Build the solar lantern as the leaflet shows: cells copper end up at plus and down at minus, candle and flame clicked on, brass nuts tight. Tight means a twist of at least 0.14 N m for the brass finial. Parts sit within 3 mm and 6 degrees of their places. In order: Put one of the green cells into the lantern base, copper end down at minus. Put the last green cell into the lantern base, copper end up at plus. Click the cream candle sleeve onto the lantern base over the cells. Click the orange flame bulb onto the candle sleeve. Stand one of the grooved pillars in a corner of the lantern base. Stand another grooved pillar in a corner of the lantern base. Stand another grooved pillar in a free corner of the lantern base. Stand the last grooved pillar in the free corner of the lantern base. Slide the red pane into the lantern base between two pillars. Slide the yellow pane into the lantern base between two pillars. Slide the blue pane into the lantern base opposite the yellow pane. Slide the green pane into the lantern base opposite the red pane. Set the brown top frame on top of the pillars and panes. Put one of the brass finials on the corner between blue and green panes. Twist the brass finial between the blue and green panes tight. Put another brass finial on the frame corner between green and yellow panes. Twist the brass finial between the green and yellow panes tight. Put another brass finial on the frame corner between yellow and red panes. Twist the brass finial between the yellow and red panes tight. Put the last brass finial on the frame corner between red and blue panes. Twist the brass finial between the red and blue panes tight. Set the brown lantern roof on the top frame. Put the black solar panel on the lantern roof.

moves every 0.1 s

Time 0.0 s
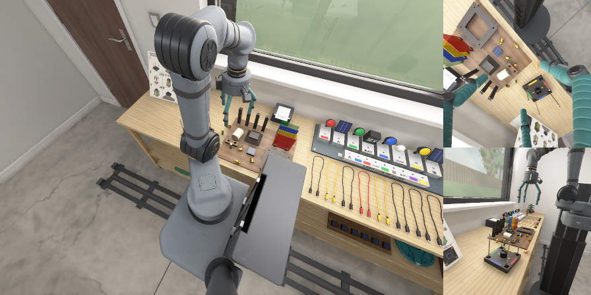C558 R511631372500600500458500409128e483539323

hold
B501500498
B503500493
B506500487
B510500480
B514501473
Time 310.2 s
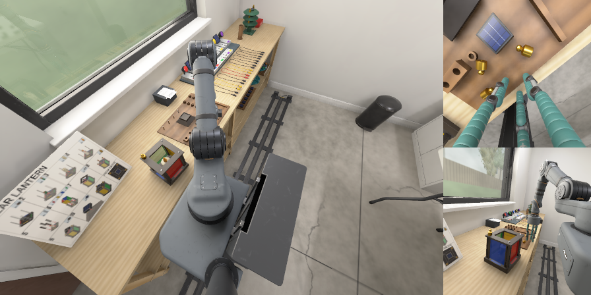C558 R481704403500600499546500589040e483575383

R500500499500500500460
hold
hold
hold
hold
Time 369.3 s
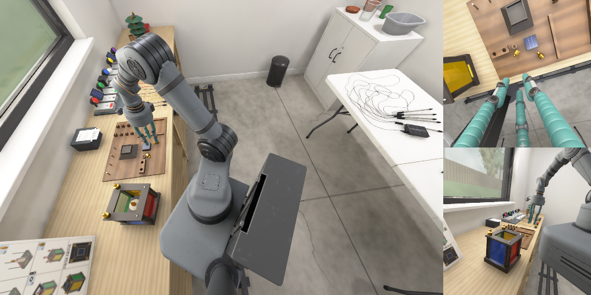C558 R410665360493599492448503585037e455556344

R479531497501453510500e486525511
R480531497502454511500e487525510
R480531497503455511500
R481529498503457511500
R483525498503462510500
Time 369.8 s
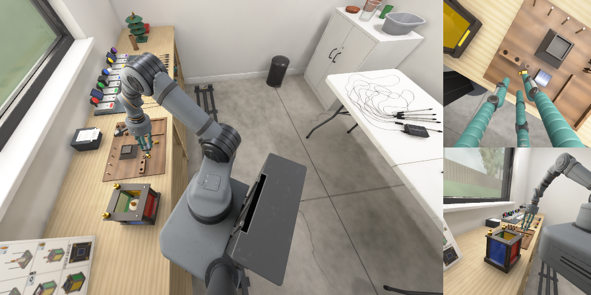C558 R398683359485598484401486507037e446570349

R488518499502473508500
R493511499502484505500
R497505499501493503500
R498501499500498501500
hold
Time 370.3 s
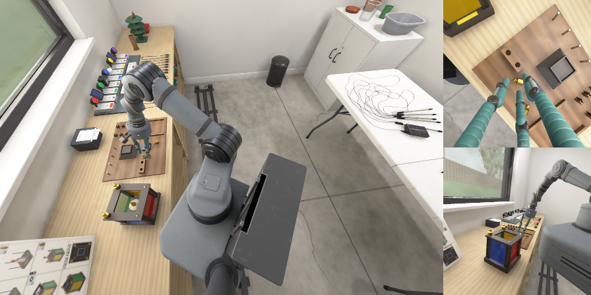C558 R394689358482597482405478478037e444576351

R500500501500500500500
hold
hold
hold
R500507500500499501500
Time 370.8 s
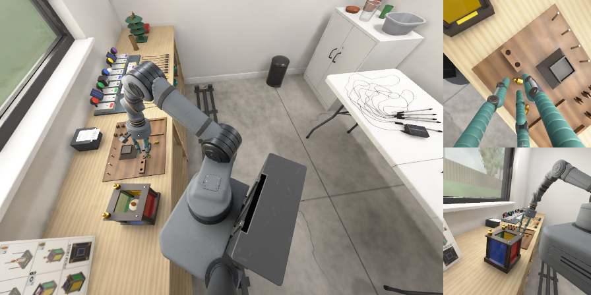C558 R394689358482597482405478478037e444576351

R501514501500498501500
R501522502
R501527502500498500500
R501524501
R500515500
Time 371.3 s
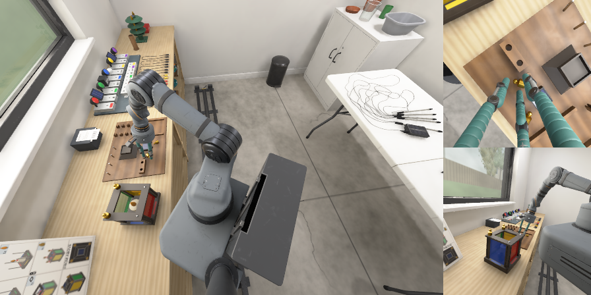C558 R395699359482597481406478475037e441584354

R500507500
hold
hold
R500499500500500501464
hold
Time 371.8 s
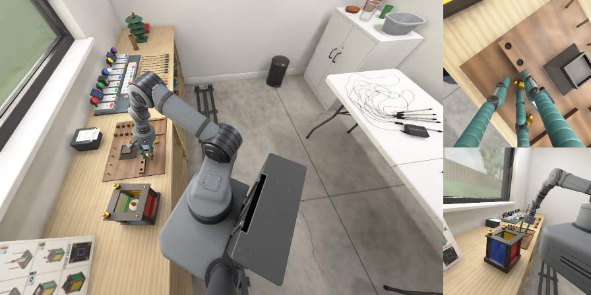C558 R394702359481596481406477475035e441585354

hold
hold
hold
hold
hold
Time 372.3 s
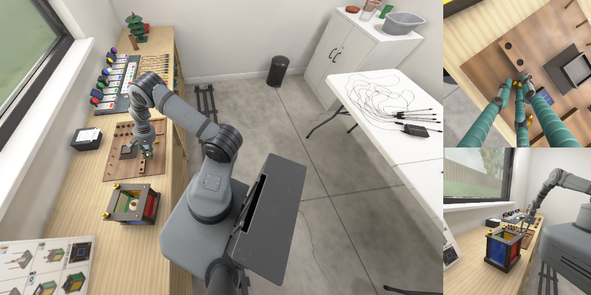C558 R394702359481596481406477475025e441585354

hold
hold
hold
R500495500
R500487499499501499500
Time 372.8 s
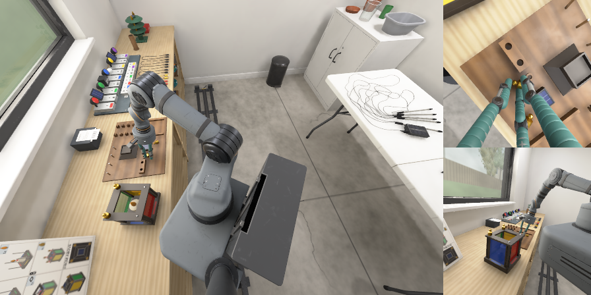C558 R394701359481596481406476475025e442585354

R501477494493503498500
R503470487484506496500
R505465476474510492500
R507461464467512489500e497506519
R507461456464512486500
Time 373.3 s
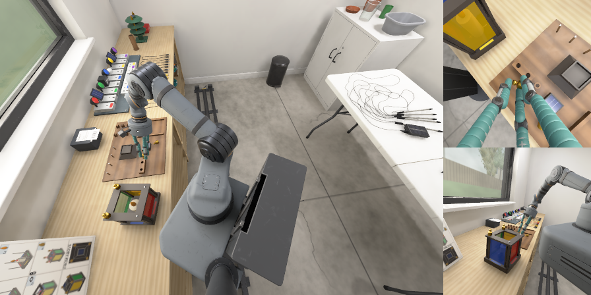C558 R396687351486589457402481493024e442581359

R509461453464511484500
R509462452464510482500
R509464451463509481500
R509466450463507480500
R509469451465504479500
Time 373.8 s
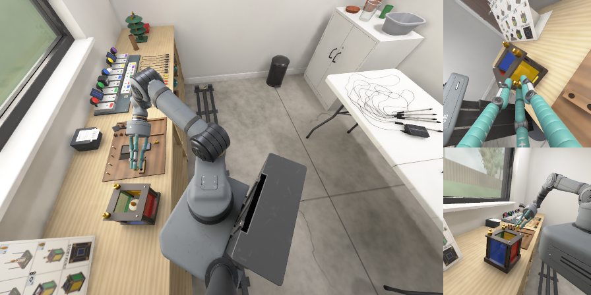C558 R402665322496541409403521514024e435590365

R508476455469502481500
R507484463474501484500
R505495476482500488500
R503503488489499493500
R501504495495499497500
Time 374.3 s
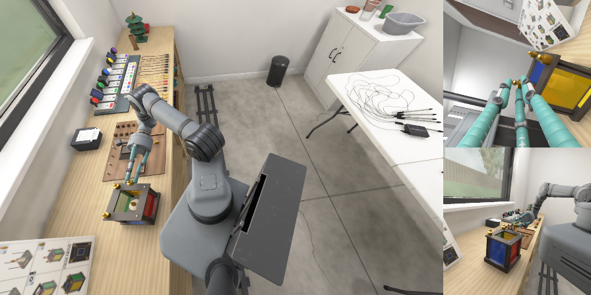C558 R405658306500502400413549500025e427605364

R500502498498500499500
hold
R501500500
hold
hold
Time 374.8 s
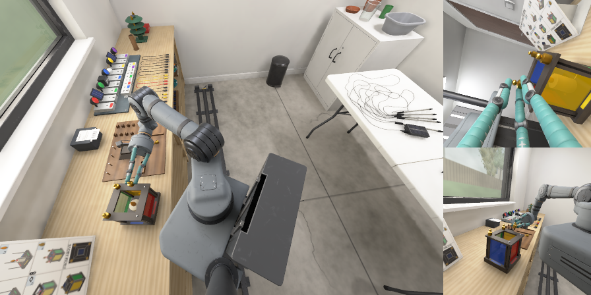C558 R405659306500500400413550500024e427606364

hold
R500505501500500499500
R500511501500500498500
R500515501
R500515501500500499500
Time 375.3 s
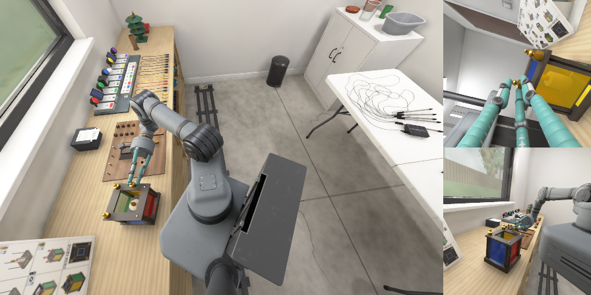C558 R405663306501500400414551499024e426610364

R500512501
R500508500
R500504500e505505498
Re503503499
hold
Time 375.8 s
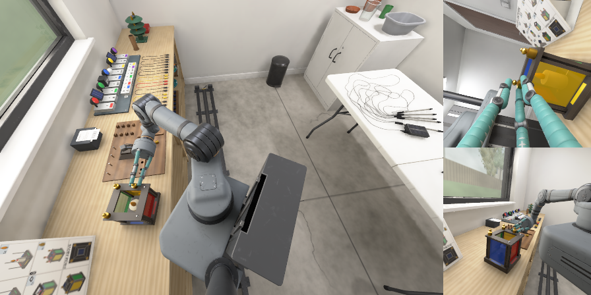C558 R405667306501500400414551499024e426615364

hold
R500501500500500500515
hold
hold
hold
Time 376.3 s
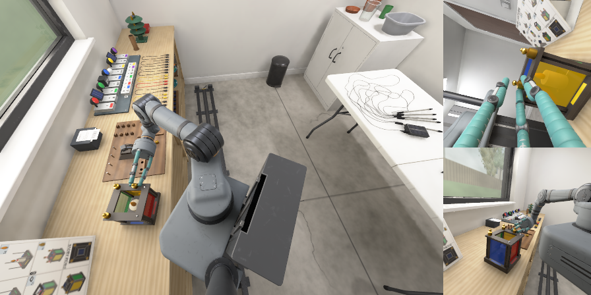C558 R405667306500499400414552499038e427615364

hold
R500501500501500500497
hold
hold
hold
R500501500500500500500
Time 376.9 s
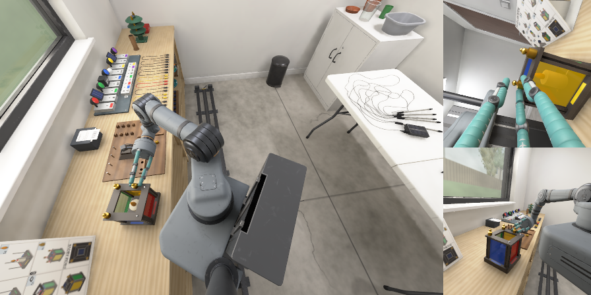C558 R405667306500500400414552500035e427614364

hold
hold
R500494500
R500485500
R499472500500500500503
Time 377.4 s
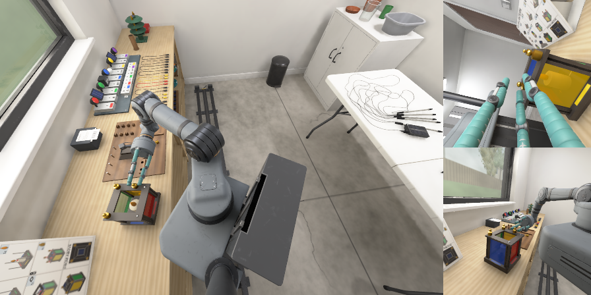C558 R405664306500500400414552500037e427611364

R500464500500500501500
R500467500503500507500
R500475500506499514497
R500484500511497525500
R500492500516495536500e517464487
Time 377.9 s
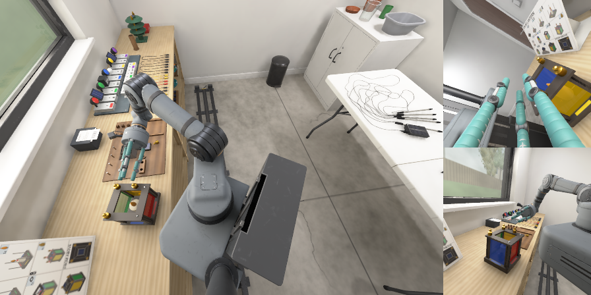C558 R405648306500514401403524503037e431591361

R500496500518492541500
R501496499519489541500
R500496499519485540500
R500496499519482539500
R500497498519480538500
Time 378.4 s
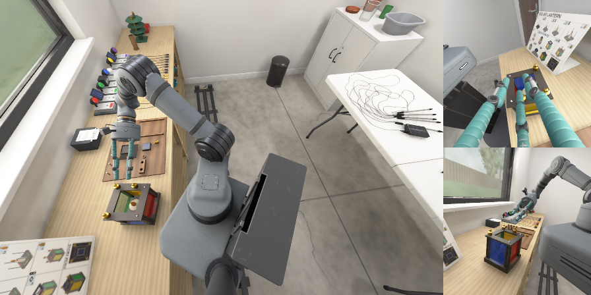C558 R405646306501549413416453473037e441571351

R500497498519478536500
R500498497519474534500
R500499497519472532500
R500501496519469530500e518482473
R501502497519467528500
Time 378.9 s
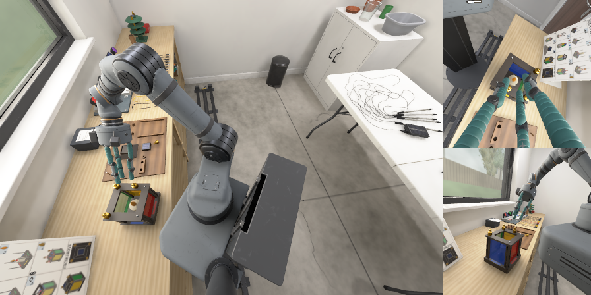C558 R405646304501575434475436427037e451557336

R501503497519465525500
R500505498519464522500
R499507498519462519500
R500507499519461517500
R500506500519460514500
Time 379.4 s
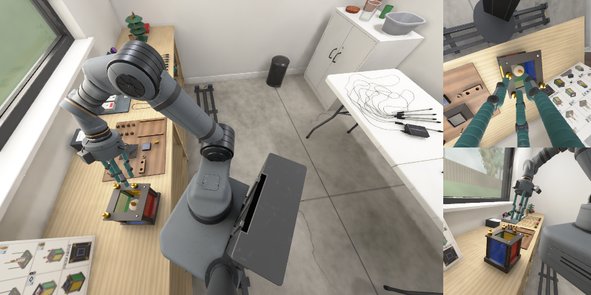C558 R405648303501594466554471421037e456550324

R500506501519459510500
R499506502518462507500
R499506502515468504500
R500504501511476502500
R501503501508484501500
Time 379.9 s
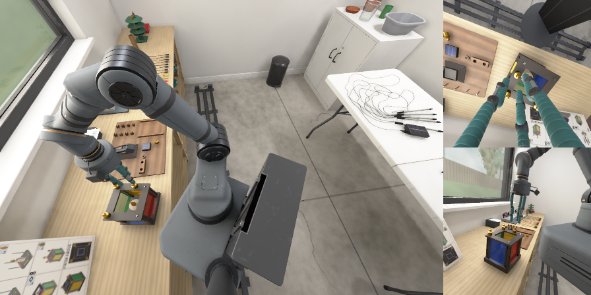C558 R405651304500600497595499470037e455548315

R500501500504492500500
R500501500501497500500
hold
hold
hold
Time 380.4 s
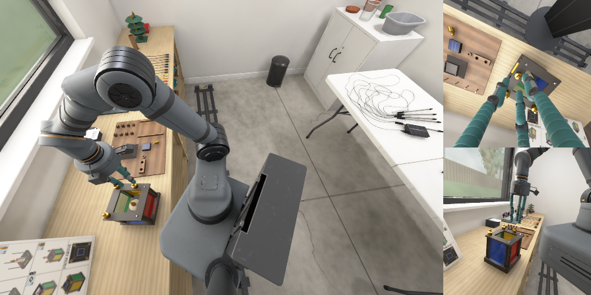C558 R405652303500600500597500475037e455548314

R501507499
R502516499500500500500e498509497
R502525499e494512496
R501529499500499501500
R500526499
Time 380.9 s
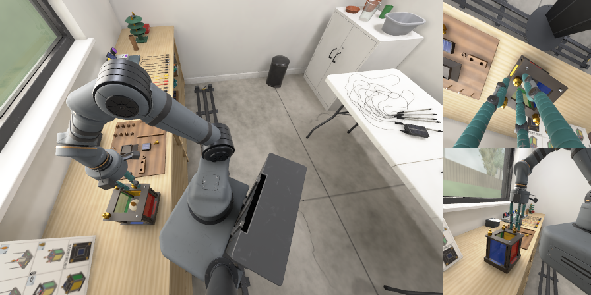C558 R405664303500600500597500475037e452553312

R500518500
R501508500
hold
hold
R499500500500500500463
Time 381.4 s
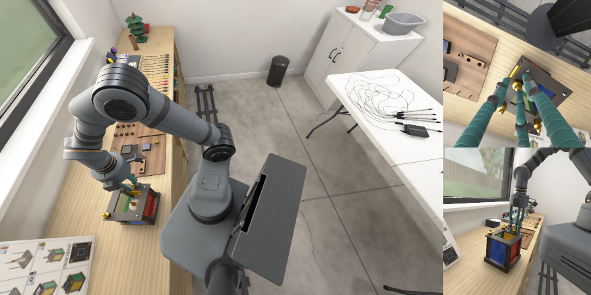C558 R406667303499600500597501475037e450554312

hold
hold
hold
hold
hold
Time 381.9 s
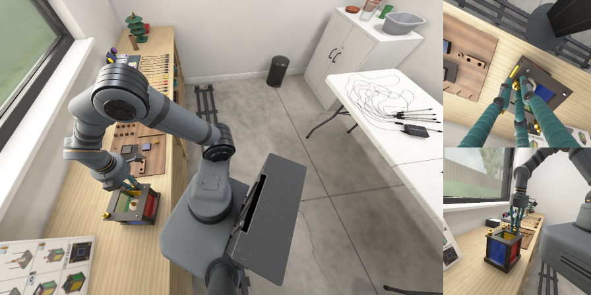C558 R406667303499600500597501475021e450555312

hold
hold
hold
hold
R501495500
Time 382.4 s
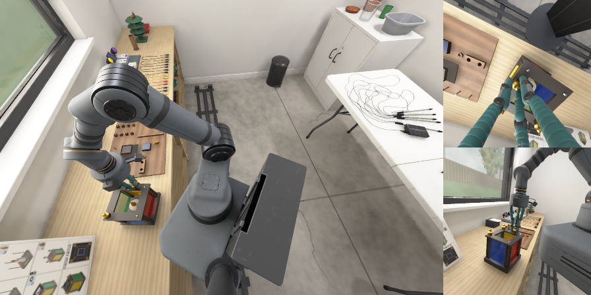C558 R406667303499600500597501475020e450555312

R502490500
R508491499
R515495498
R520498498
R520499498
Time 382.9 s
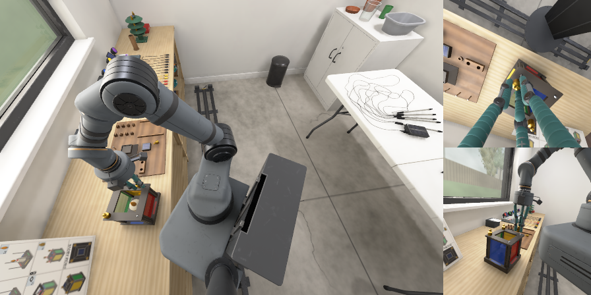C558 R411663302499600500597501476020e456551312

R514501499500500499500
R508501499
hold
R500501500
R500503500
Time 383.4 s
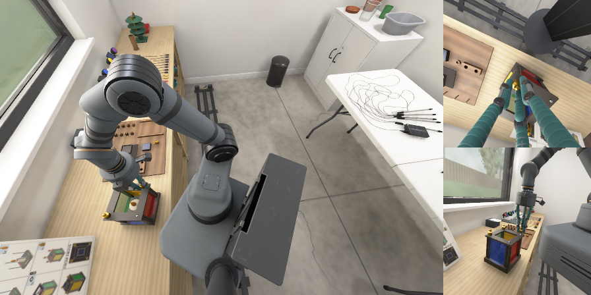C558 R416664302500600500597500475020e458550311

R500504500
R500505500
R500505500
R500503500
hold
hold
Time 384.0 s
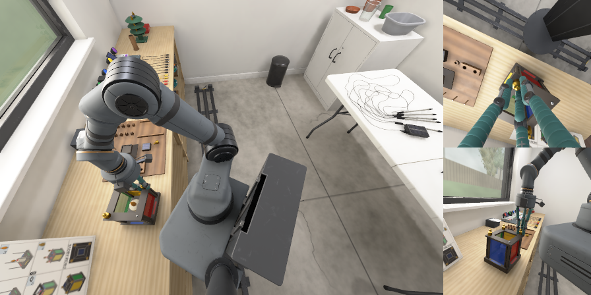C558 R416666302500600500597500475020e457551311

R500501500500523501500
R500501500501546501500
R500501501501554501500e505507497
R500501501500555501500
R500501501500555501500
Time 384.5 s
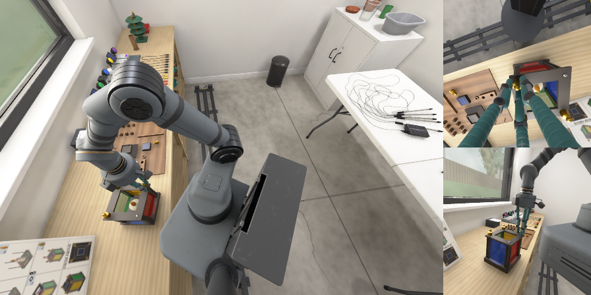C558 R415666302500600501546500411020e458553311

R500501501500555500500
R500501501501555500500
R500501501501555501500e497499500
R500502501501555501500
R500502501501555500500
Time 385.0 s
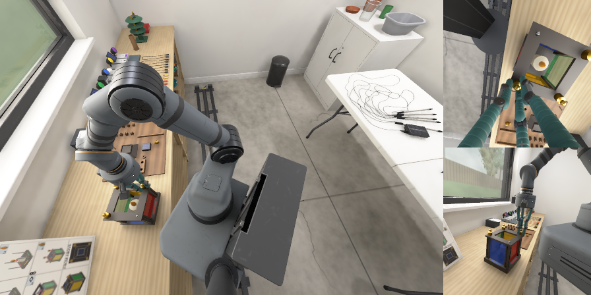C558 R416666302501600500447500415020e459553310

R500502501501555500500e499501500
R500502501501554500500
R500502501501554500500
R500502501501555500500e499501499
R500502501501555500500
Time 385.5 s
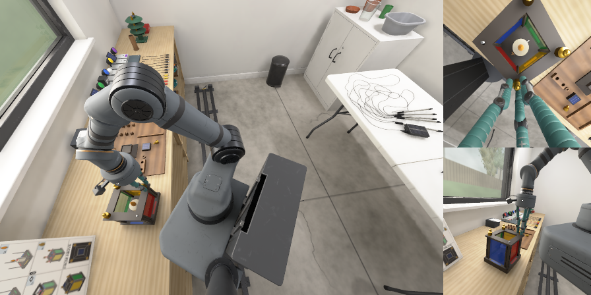C558 R415666302500600499400500503020e459554311

R500502501501554499500e498500500
R500502501501554499500
R500502501501555499500e498500500
R500502500501555499500
R500502500501550499500
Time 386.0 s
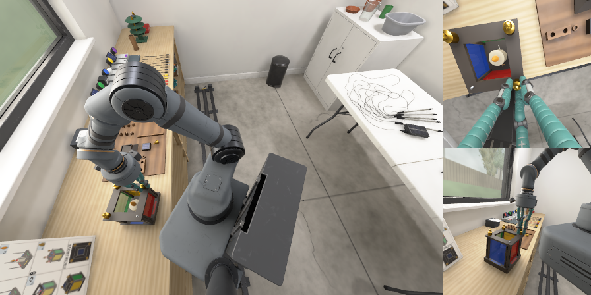C558 R415666302500600499442501582020e459553311

R500502500501531499500
R500502500500511499500
hold
hold
R500502500500500499511
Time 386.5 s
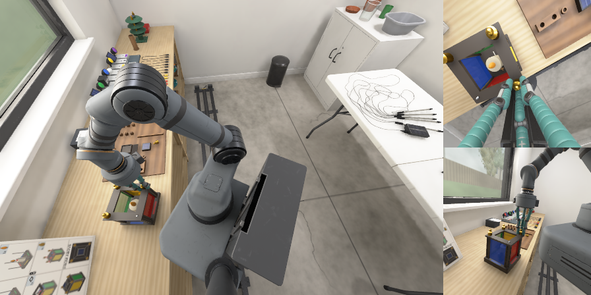C558 R415666302500600499467501595020e459554310

hold
hold
R500500500500499500500
R500499500500495500500
R500500500500475500500
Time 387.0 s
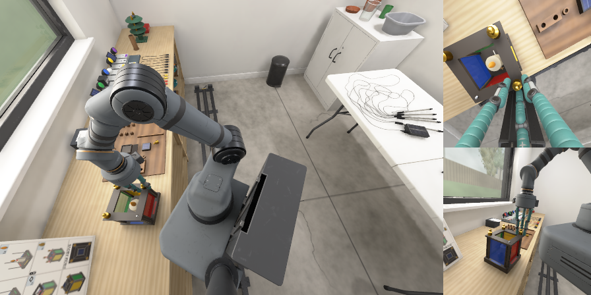C558 R415666302501600499460501592031e459554310

R500500500500454500500
R500500500500445500500
R500499500500443500500
R500500500500442500500
R500500500500442500500
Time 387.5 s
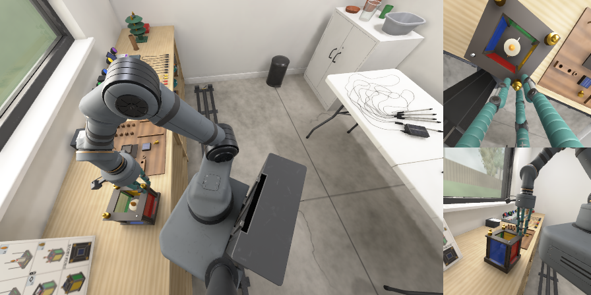C558 R416666302501600500401501511031e457551311

R500500500500443499500
R500500500500443499500e498498500
R500500500500442500500
R501499500500442500500
R500499500500443499500
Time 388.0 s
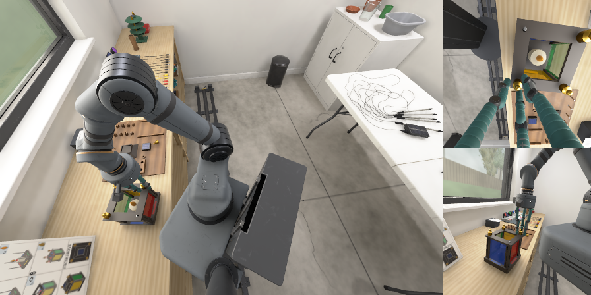C558 R416666302500600501435501424031e455550311

R499500501500443499500
R499500500499443500500
R501500500499442500500
R501500500500442500500
R499500500500443500500e499500500
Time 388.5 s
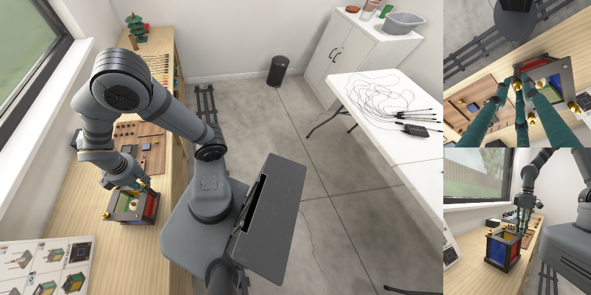C558 R416666302499600500548501412031e454548312

R499500500500443499500
R501500500500443499500
R500500500500442500500
R499500500500442500500
R500500500500443500500
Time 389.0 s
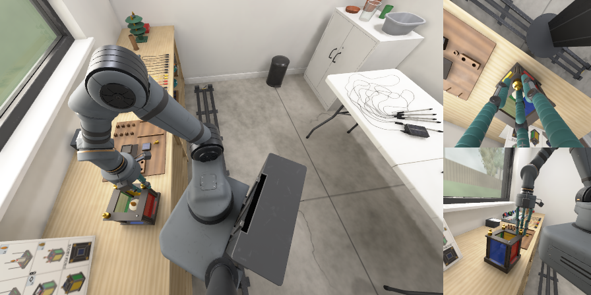C558 R415666302500600500600500490031e453547312

R500500500500443500500
R500500500500442500500
R500499500500442500500
R500499500500443500500e501501500
R500500500500446500469
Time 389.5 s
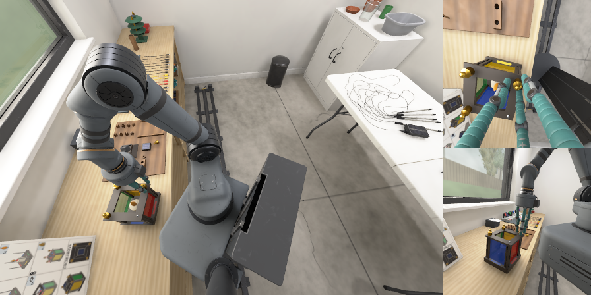C558 R416666302500600499555501584031e452546312

R501500500500466500500
hold
hold
hold
R500500500500500500500
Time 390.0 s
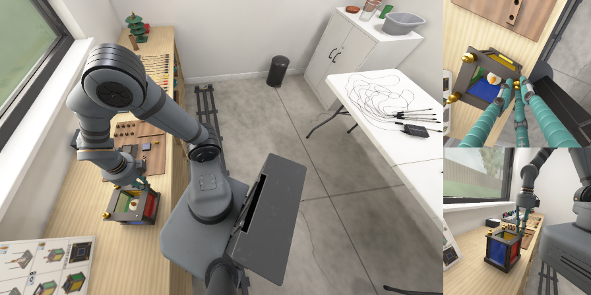C558 R416666302500600499528501596021e452546312

hold
hold
R500500500500504500500
R500500500500524500500
R500501500501546500500
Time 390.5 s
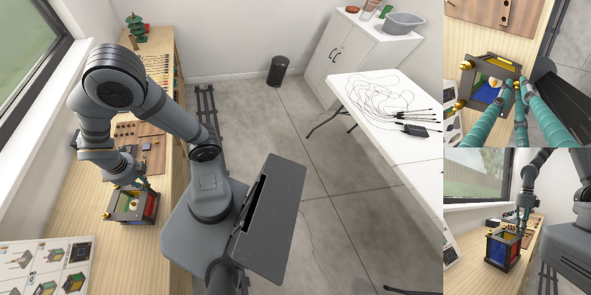C558 R416666302500600499551501586020e452546312

R500501500501556500500
R500501500500557500500
R500501500500557500500
R500501500500558500500
R500501500500558500500e504504500
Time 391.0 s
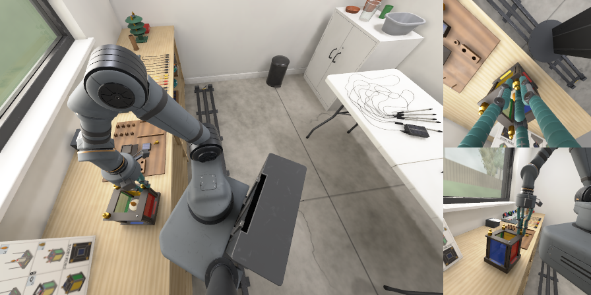C558 R416666302499600500600501495020e452546312

R500501500500558500500
R500501500500558500500
R500501500500558500500
R500501500500557500500
R500501500500557500500
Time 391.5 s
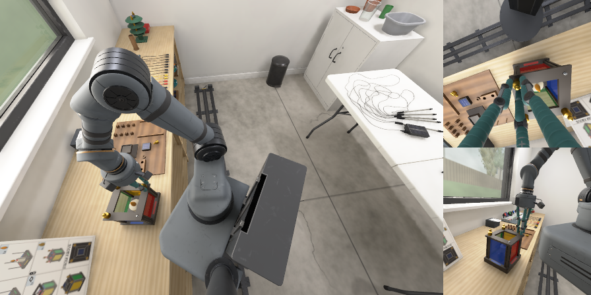C558 R416666302500600500542500409020e453548312

R500501500501558500500
R500501500501558500500e504506498
R500501500500557500500
R500501500500557501500
R500501500500558500500
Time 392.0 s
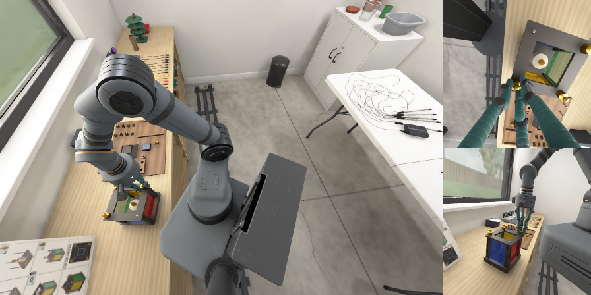C558 R416666302501600500439501420020e455550311

R500501500500558501500
R500501501501558501500
R500501501501558500500
R500501501501557500500
R500501501501557500500
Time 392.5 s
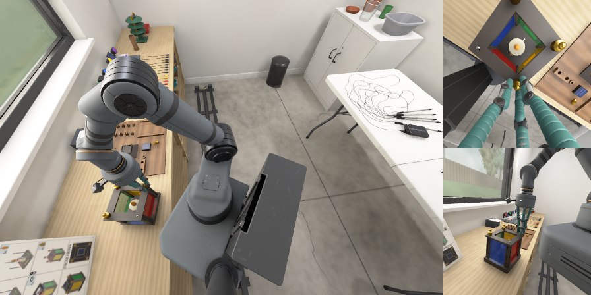C558 R416666302501600499401501517020e456551312

R500501501501558500500e506506498
R500501501501558500500
R500501501501557500500
R500501501501553500511
R500501501501534500500
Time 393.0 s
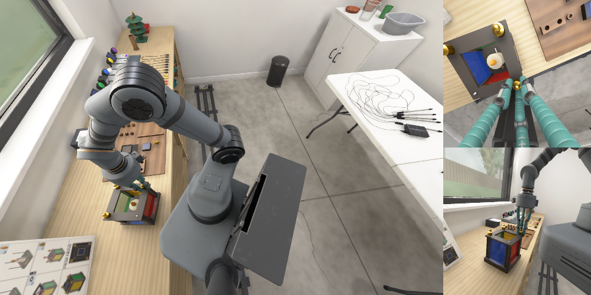C558 R416666302500600499463501593023e459553311

hold
R499500500
hold
R500500500500500500500
R500500500
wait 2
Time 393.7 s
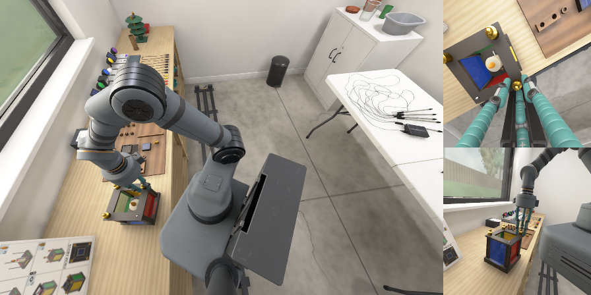C558 R416666302500600499467501594031e459554311

R500500500500476500500
R500500500500451500500
R500500500500443500500
R500500500500443500500
R500500500500442499500e497499500
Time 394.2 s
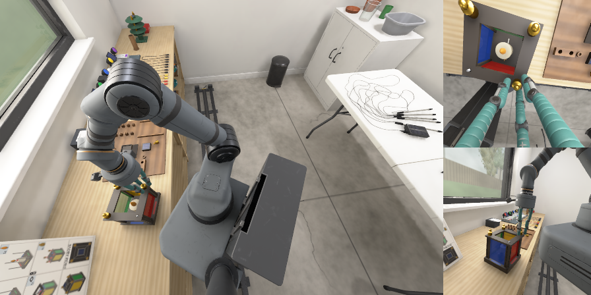C558 R416666302500600500410501543031e457552311

R500500500500442499500
R501500500500443500500
R500500500500443500500
R500500500500442500500
R500499500499442500500
